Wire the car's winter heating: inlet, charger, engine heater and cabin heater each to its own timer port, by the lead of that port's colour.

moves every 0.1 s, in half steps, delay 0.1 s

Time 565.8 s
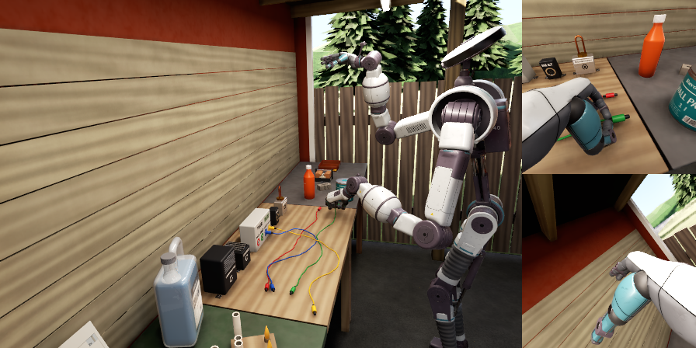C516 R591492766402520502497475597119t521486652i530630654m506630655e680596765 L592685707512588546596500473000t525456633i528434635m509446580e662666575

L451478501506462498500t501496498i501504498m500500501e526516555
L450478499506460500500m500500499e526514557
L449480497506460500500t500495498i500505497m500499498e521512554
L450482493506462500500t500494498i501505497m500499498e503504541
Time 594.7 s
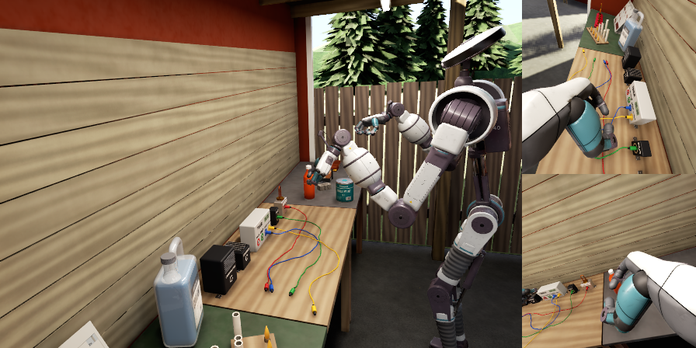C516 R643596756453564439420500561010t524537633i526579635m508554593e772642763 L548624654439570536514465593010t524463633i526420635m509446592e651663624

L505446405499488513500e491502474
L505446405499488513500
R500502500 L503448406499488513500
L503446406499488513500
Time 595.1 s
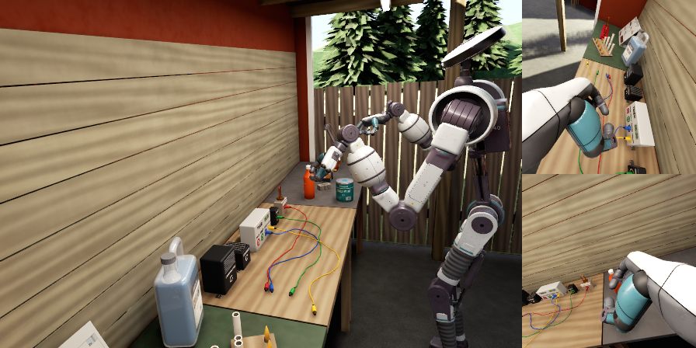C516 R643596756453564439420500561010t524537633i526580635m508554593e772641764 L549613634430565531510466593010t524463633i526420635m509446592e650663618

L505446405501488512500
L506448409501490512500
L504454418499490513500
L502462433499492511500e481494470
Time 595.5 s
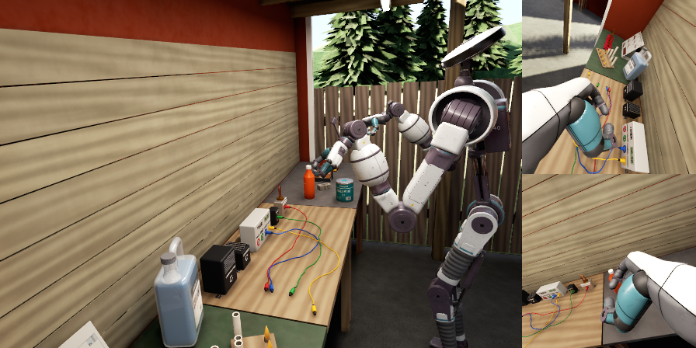C516 R643596756453564439420500561010t524537633i526580635m508554593e772642763 L550602615423558527506465594010t524463633i526420635m509446592e645662612

L501472452500494506500e483494476
L500484471501496504500
L501492487
hold
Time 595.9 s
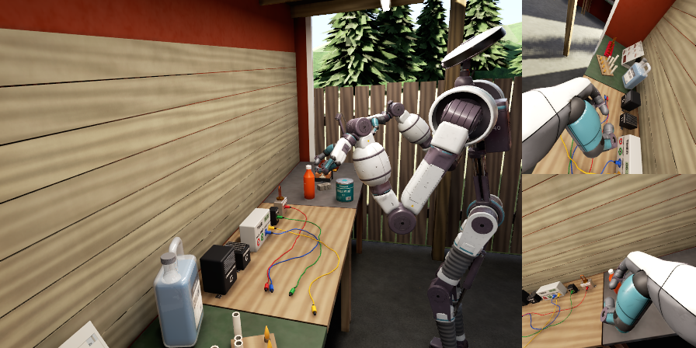C516 R643595756453564439420500561010t524537633i526580635m508554593e772641763 L550596604419554523504465594010t524463633i526420635m509446592e642661608

hold
hold
hold
B500501500
B500503501
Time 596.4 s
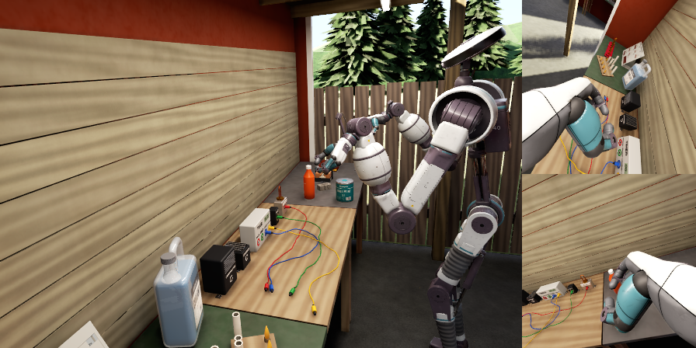C516 R643596756453564439420500561010t524537633i526580635m508554593e772641763 L550595604419554523504465594010t524463633i526420635m509446592e642661608

B499505501
B499507502
B498509502
B498511503
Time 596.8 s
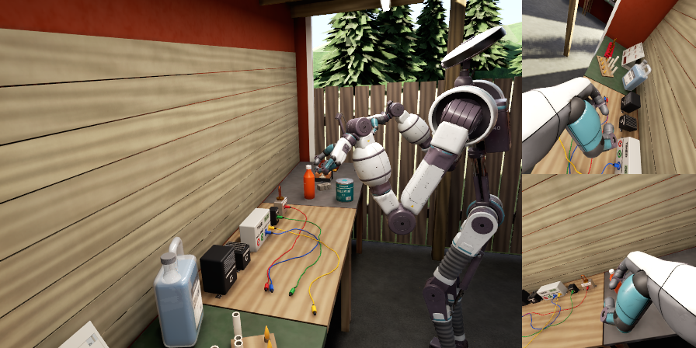C516 R641596754454564439420500560010t524537633i526580635m508554593e771641762 L549595602419554523503465594010t524463633i526420635m509446592e641661606

B498513503
B498515504
B497517504
B497519505
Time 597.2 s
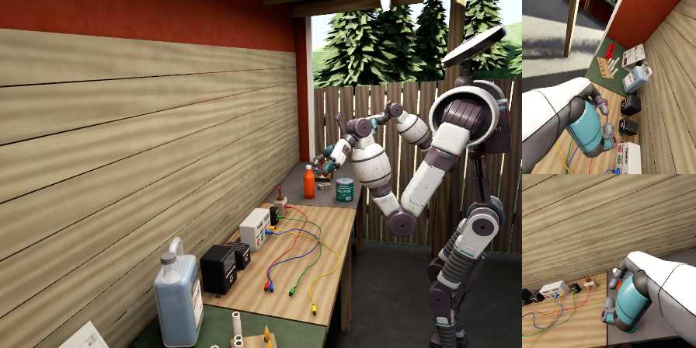C516 R638596749454564439420500560010t524537633i526580635m508554593e768641758 L547595596419554522503465594010t524463633i526420635m509446592e639661601

B497521505
B497523506
B496525506
B495527506
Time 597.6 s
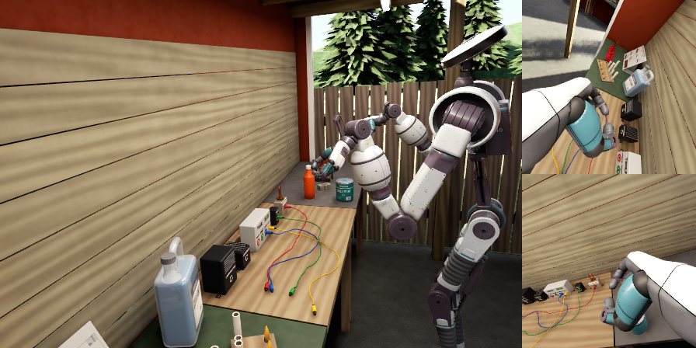C516 R633596740455564438419500559010t524537633i526580635m508554593e762641751 L544595586418554521501465594010t524463633i526420635m509446592e636661592

B495529507
B495530507
B495531508
B495533508
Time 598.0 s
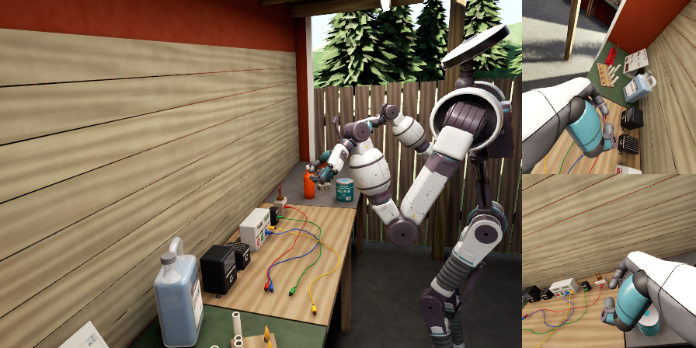C516 R626596728456564437418500557010t524537633i526580635m508554593e755641742 L540595572418554519499465594010t524463633i526420635m509446592e632661580

B495534509
B494536509
B494537509
B494538509
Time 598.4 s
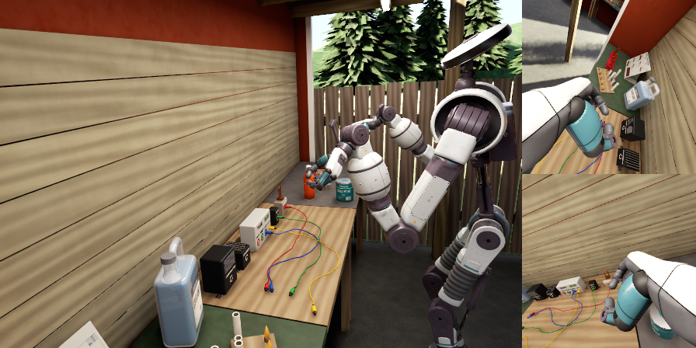C516 R617596714458564436416500555010t524537633i526580635m508554593e746641730 L535595556418554517497465594010t524463633i526420635m509446592e627661566

B494539509
B493540510
B493541510
B493542510
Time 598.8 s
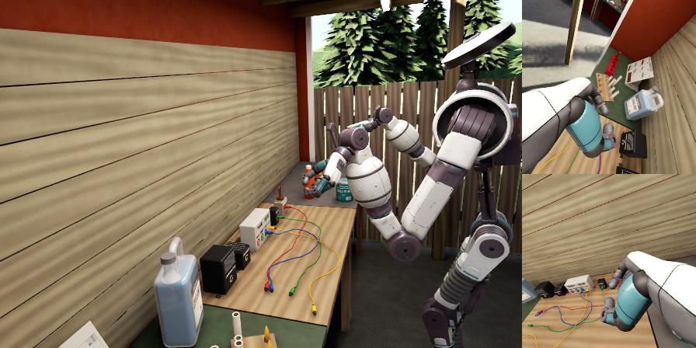C516 R608596697459564435415500553010t524537633i526580635m508554593e736641716 L530595537417554515495465594010t524463633i526420635m509446592e621661549

B493542510
B493543511
B493543511
B493544511
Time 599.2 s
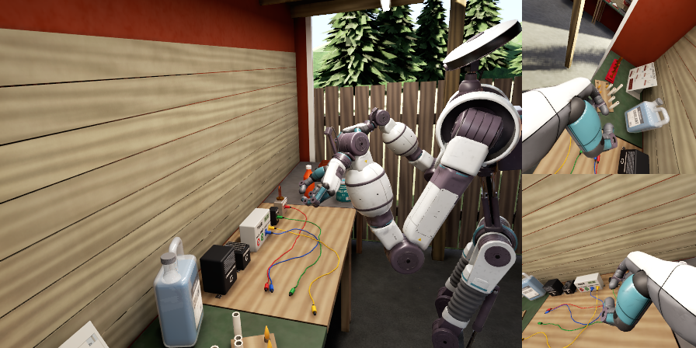C516 R598596678461564434414500550010t524537633i526580635m508554593e726641701 L525595516417554513492465593010t524463633i526420635m509446592e616661531

B493544511
B493545511
B493544511
B493544510
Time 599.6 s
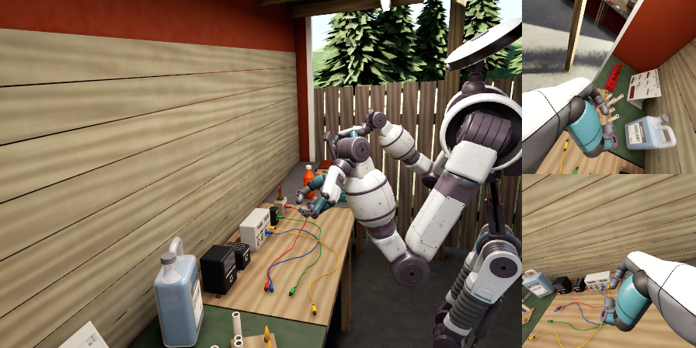C516 R589596658463564433412500548010t524537633i526580635m508554593e716641685 L521595493416554510489465593010t524463633i526420635m509446592e611661512

B493544511
R501500502 L501500502 B492544511
B492544511
B493543510
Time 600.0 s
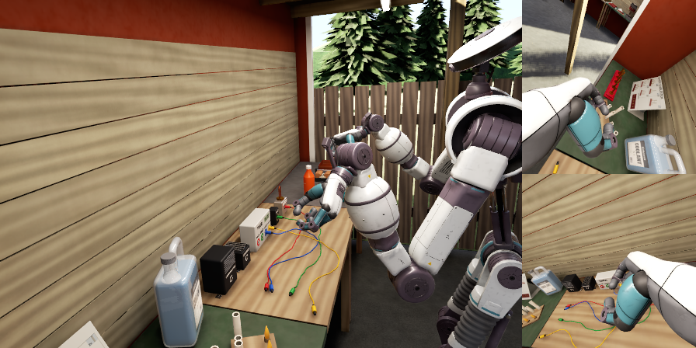C516 R580596638465564432411500545010t524537633i526580635m508554593e706641669 L517595471416554508486465593010t524463633i526420635m509446592e607661492

B494543510
B493542510
B493541510
B493540510
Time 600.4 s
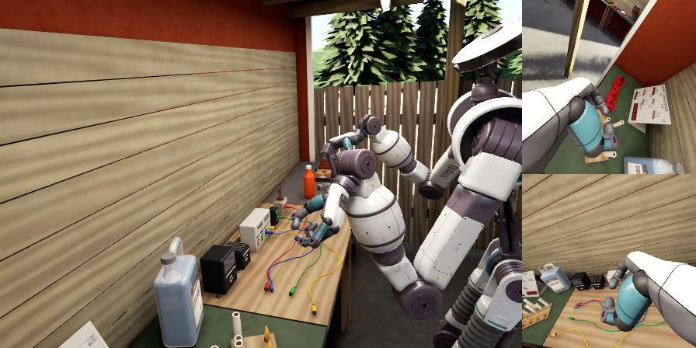C516 R572596618467564431409500542010t524537633i526580635m508554593e697641653 L514595450416554505484465592010t524463633i526420635m509446592e603661473

B494539510
B494538510
B494537509
B494536509
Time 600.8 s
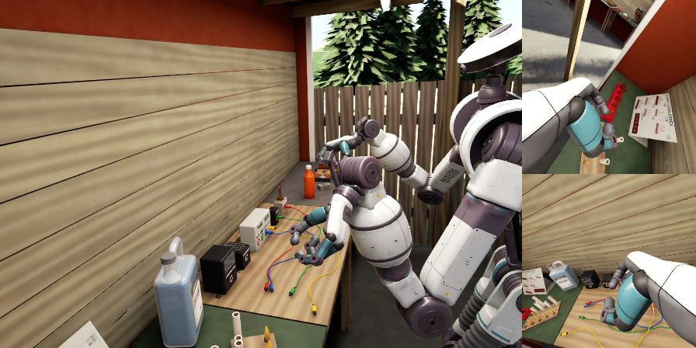C516 R566596599469564430408500540010t524537633i526580635m508554593e690641638 L512595430416554503481465592010t524463633i526420635m509446592e600661456

B494534508
B495533508
B495532507
B495530507
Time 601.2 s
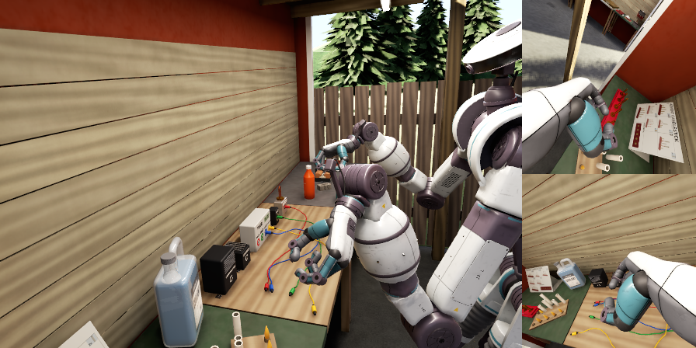C516 R560596583471564429407500538010t524537633i526580635m508554593e683641624 L510596412416554501479465591010t524463633i526420635m509446592e598661440

B495528507
B496527507
B496525506
B497523506
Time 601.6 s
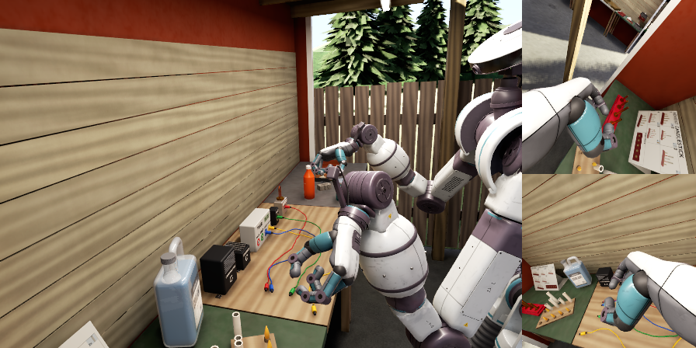C516 R556596569472564429407500536010t524537633i526580635m508554593e678641613 L509595397416554499477465591010t524463633i526420635m509446592e597661427

B497521505
B497520505
B497518504
B497515504
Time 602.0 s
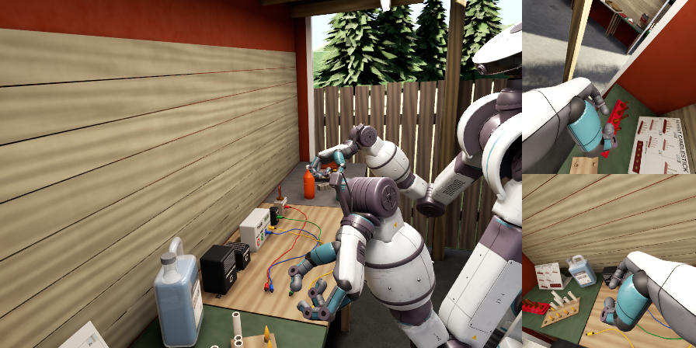C516 R552596559473564428406500534010t524537633i526580635m508554593e674641605 L509596386416554498476465591010t524463633i526420635m509446592e596661418

B498513503
B498511503
B499509502
B499507502
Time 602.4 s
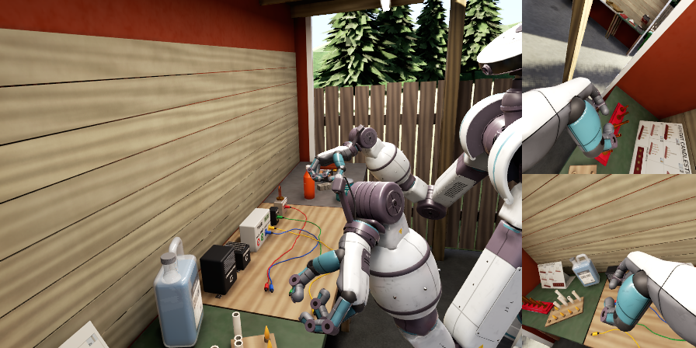C516 R551596552474564428406500534010t524537633i526580635m508554593e672641599 L509595379416554497475465590010t524463633i526420635m509446592e595661411

B499505501
B499503501
hold
hold
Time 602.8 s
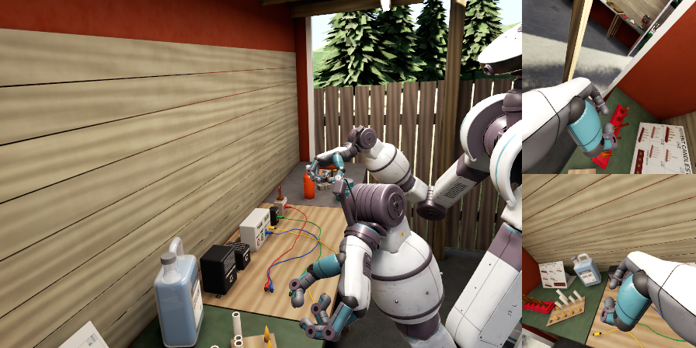C516 R550596549474564428406500533010t524537633i526580635m508554593e671641597 L508596376416554497475465590010t524463633i526420635m509446592e595661409

hold
hold
hold
hold
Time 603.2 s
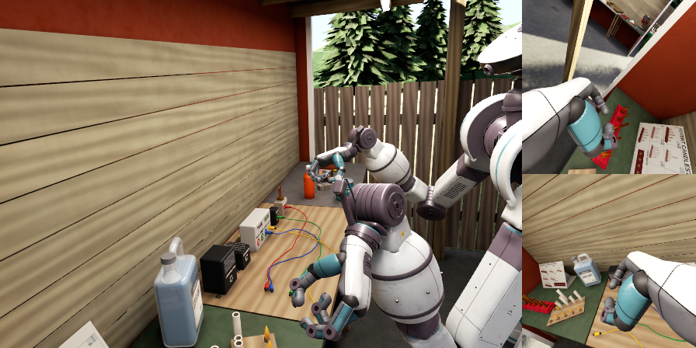C516 R550596550474564428406500533010t524537633i526580635m508554593e671641597 L509595377416554497475465590010t524463633i526420635m509446592e595661409

R495516497502500499500
R488536495504502499500
R480562489507504496500
R475578486509506495500
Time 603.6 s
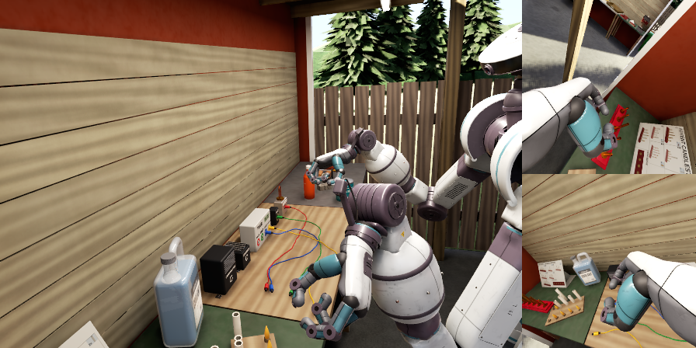C516 R549599549475565429406500533010t524537633i526580635m508554593e672642596 L509595376416554497475465590010t524463633i526420635m509446592e595661409

R470594481511506495500
R467602480513506494500
R466602481513506494500
R466606482513506494500e502530462
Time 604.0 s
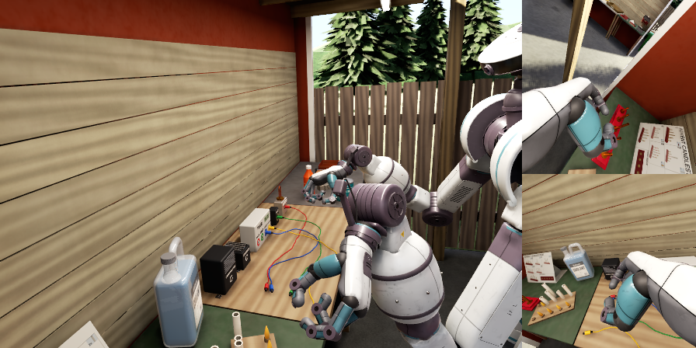C516 R543617546474571434407501537010t524537633i526580635m508554593e674647591 L509595376416554497475465590010t524463633i526420635m509446592e595661409

R466606482513506494500e501530458
R466606481513508494500
R466602481515508496500
R467606480515508494500
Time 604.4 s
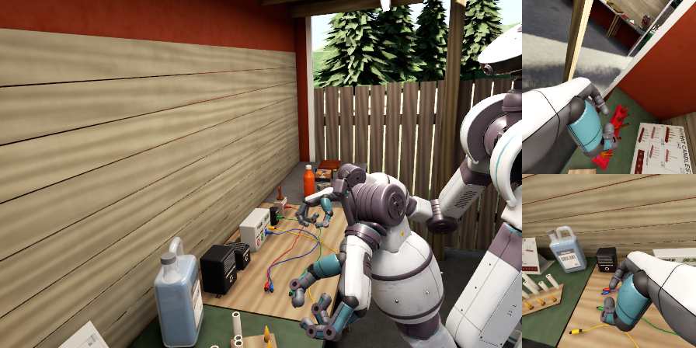C516 R536638543475577442409501541010t524537633i526580635m508554593e674652583 L509595376416554497475465590010t524463633i526420635m509446592e595661409

R466606481513506494500
R466604482513506494500
R466606481513506494500
R466604482513508494500
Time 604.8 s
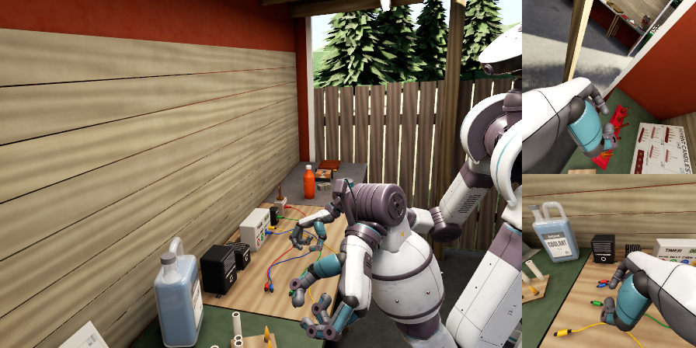C516 R529659539476583450410501545010t524537633i526580635m508554593e672657575 L509595376416554497475465590010t524463633i526420635m509446592e595661409

R468596482513508496500
R473584485512506497500
R480562489508504498500
R488542493506504498500
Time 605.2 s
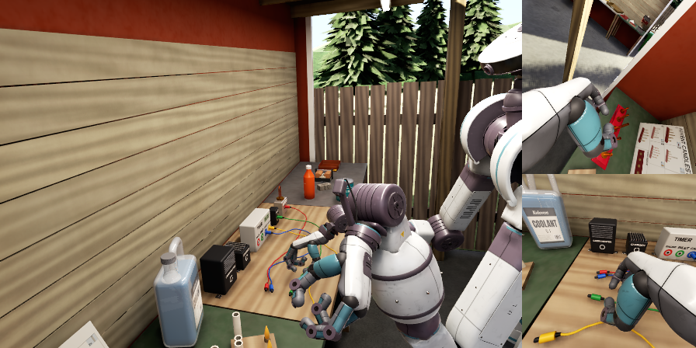C516 R523679536477588458412501548010t524537633i526580635m508554593e669661567 L509595376416554497475465590010t524463633i526420635m509446592e595661409

R495522497
hold
hold
hold
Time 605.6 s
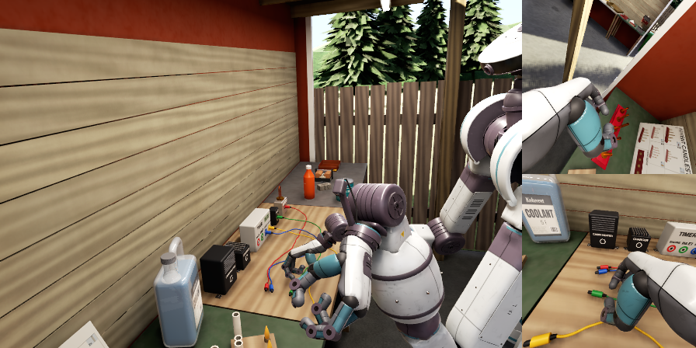C516 R521684535477589461413500550010t524537633i526580635m508554593e668662564 L509595376416554497475465590010t524463633i526420635m509446592e595661409

R493506498500504500500
R488512495500510500500
R484520494500512500500
R484526494500514500500
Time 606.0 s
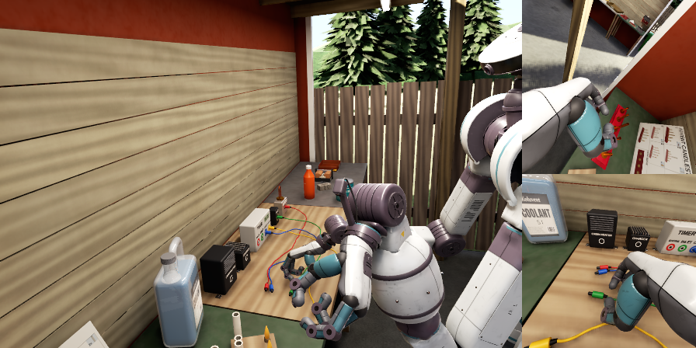C516 R520686535476589461415500553010t524537633i526580635m508554593e667663562 L509595377416554497475465590010t524463633i526420635m509446592e595661409

R488526495500510500500
R495526497502506499500
R498522501
R500520500
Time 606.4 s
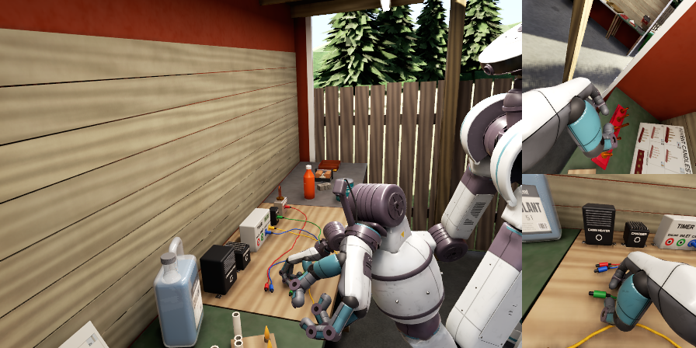C516 R517691534474589463419500558010t524537633i526580635m508554593e666665556 L509595376416554497475465590010t524463633i526420635m509446592e595661409

hold
hold
hold
hold
Rt500502501i500497500
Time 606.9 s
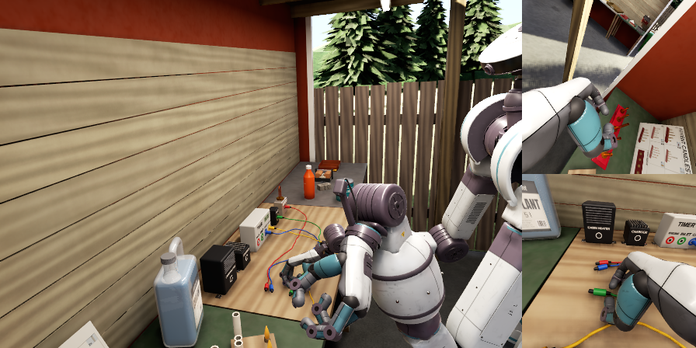C516 R518693534474589463419500558010t524537633i526580635m508554593e667665555 L509595376416554497475465590010t524463633i526420635m509446592e595661409

R498504501t499504501i500495500
hold
Rt499503500i500495500
Rt500502500i501495500
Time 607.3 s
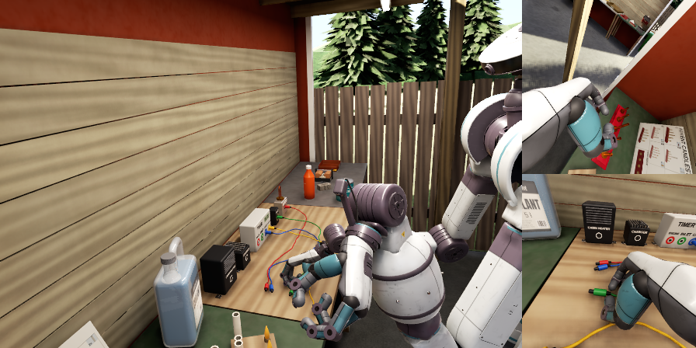C516 R518693534474589463419500558004t525540633i527575635m508554593e667665555 L509595376416554497475465590010t524463633i526420635m509446592e595661409

Rt500502500i501495500
Rt499503501i500495500
Rt499503501i500495500
Rt499504500i500495500
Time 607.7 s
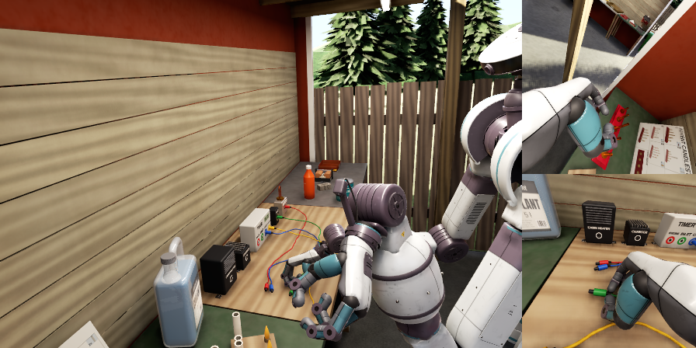C516 R517693534474589463419500558000t525542633i527569636m509554593e667665555 L509595376416554497475465590010t524463633i526420635m509446592e595661409

Rt499501499i500498499
Rt500504499i501496498m500500497
Rt500506498i501494497m500499496
Rm500500496
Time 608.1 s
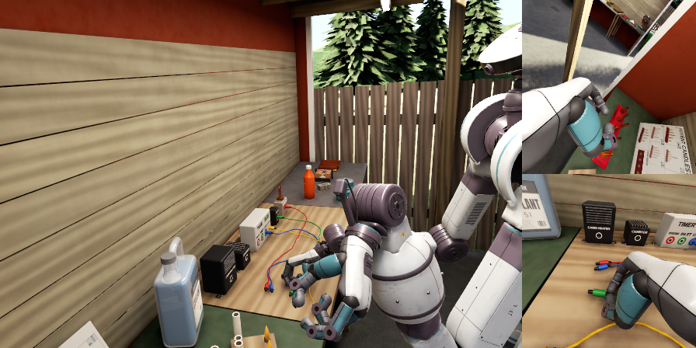C516 R517693534474589463419500558000t525544633i528566635m509554591e667665555 L509595376416554497475465590010t524463633i526420635m509446592e595661409

R499494502m500500496
R499478502500502500500t500506498m500500496e498498507
R498458509499510502500t500505498m500500496e494500502
R497444518499518504500t500504499i501497499m500500496
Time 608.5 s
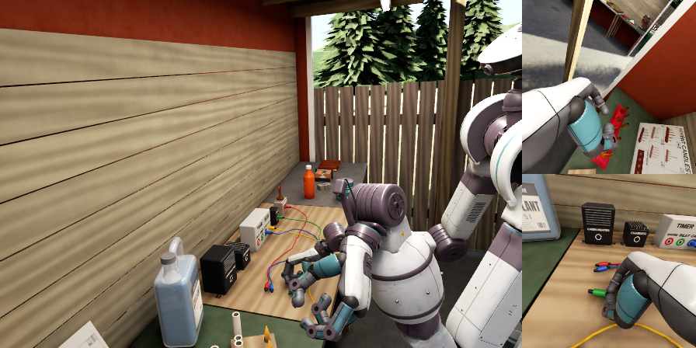C516 R517690534473589464419500559000t525544633i528566635m509554586e666665556 L509595376416554497475465590010t524463633i526420635m509446592e595661409

R495442528497526505500t500503499m500500496
R492446538497532505500m500501498
R491458548497538505500t500505498i500496498m500501499
R494470560500540506500i500495498m500501499
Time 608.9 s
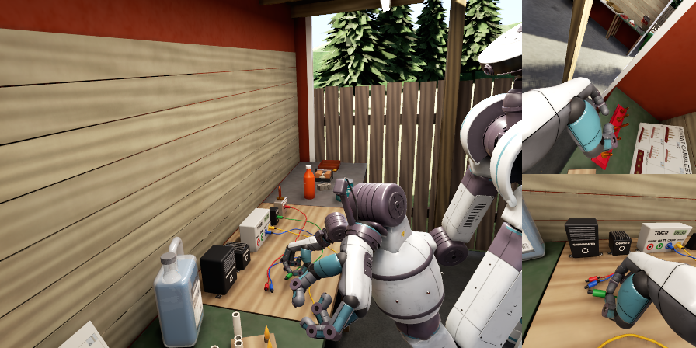C516 R516679541464587468432499573000t525544634i528566636m509555582e665667552 L509595376416554497475465590010t524463633i526420635m509446592e595661409

R496478569500540506500t500506497i501495497m500501498e494502485
R499486579500538506500i501494497e497494518
R499492587498538507500t500507497m500500498e497494518
R503502593498538507500i501494497e498500499
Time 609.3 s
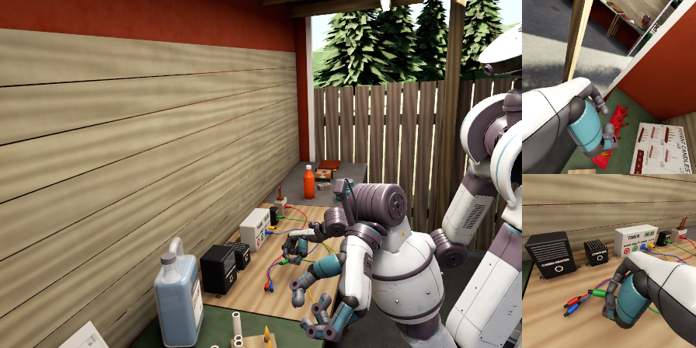C516 R514674555452585478454497589000t524544633i528565636m509556580e663667549 L509595376416554497475465590010t524463633i526420635m509446592e595661409

R504504596498540507500e494504485
R505506600500540506500e492500492
R506510602500540506500e489494513
R506510604500538506500e487490528
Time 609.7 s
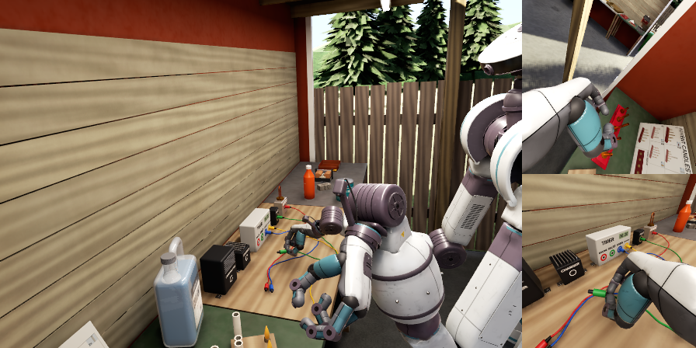C516 R515675576444582490480498598000t524545634i528565636m509556579e662667548 L509596376416554497475465590010t524463633i526420635m509446592e595661409

R506514604500538506500e482492517
R505512607498540507500t501506497i501495497e474494503
R501508601498540507500i501494497e465494495
R498514598500538506500t501507497
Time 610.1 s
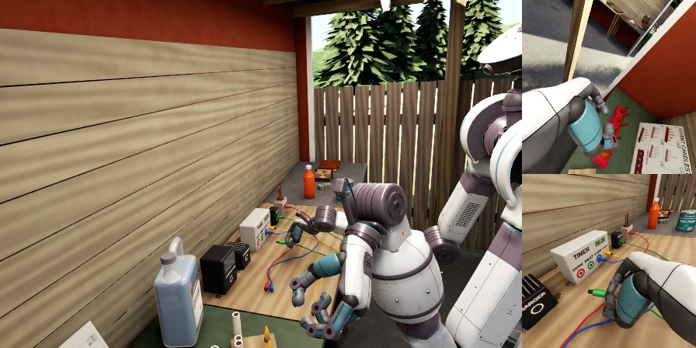C516 R515677598439579504506500600000t524545634i528565636m509556579e659665552 L509595377416554497475465590010t524463633i526420635m509446592e595661409

R489520588499532504500e457486510
R480522576499526504500e456480527
R472524562501520504500e458476535
R469530546501516502500e456480521
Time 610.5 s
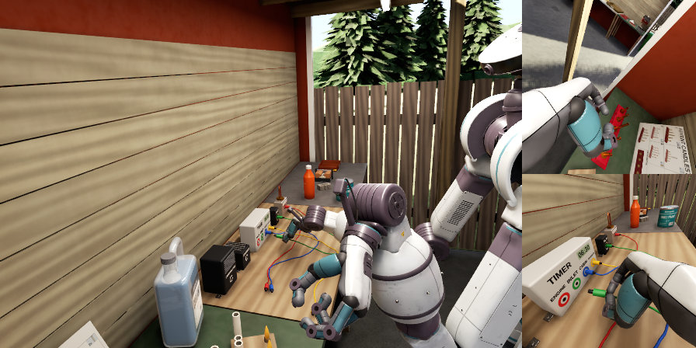C516 R513681615439577516527502596000t524545634i528565636m509556579e651663554 L509595376416554497475465590010t524463633i526420635m509446592e595661409

R468524536501512502500
R474518526500508500500
R484514517500506500500
hold
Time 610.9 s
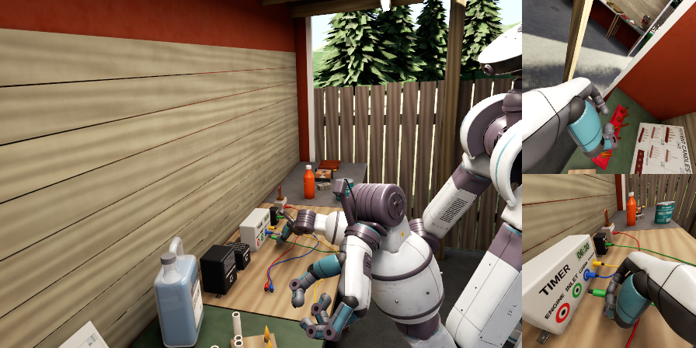C516 R507686622440577521534501594000t524545634i528565636m509556579e643659557 L508596376416554497475465590010t524463633i526420635m509446592e595661409

R498502501t500505498i501496498
Rt500503498i500497498m500500501
Rm500500503
R498500501i501497498m500499503
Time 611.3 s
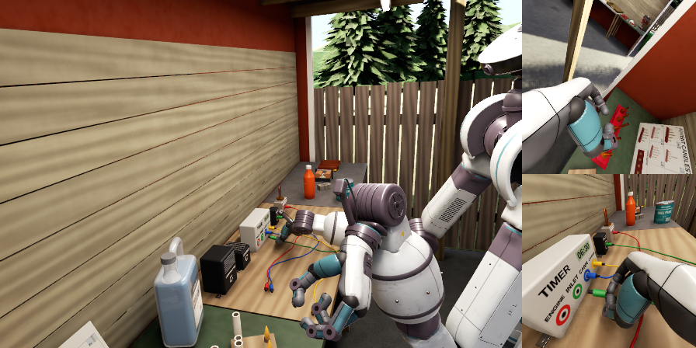C516 R507686623439577521535502594000t524544634i528566636m509556579e641659556 L509595376416554497475465590010t524463633i526420635m509446592e595661409

R488498501m500499503
R478496502
R471494502
R471496502
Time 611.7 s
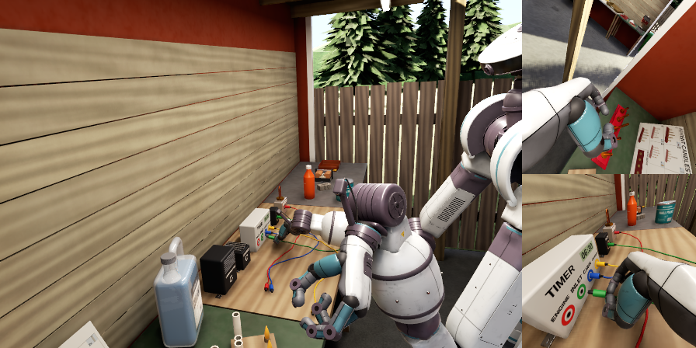C516 R503686623439577521535502594000t524544633i528566636m509554583e639658556 L509595376416554497475465590010t524463633i526420635m509446592e595661409

R480500503
R489502505
R497508505
R497506505
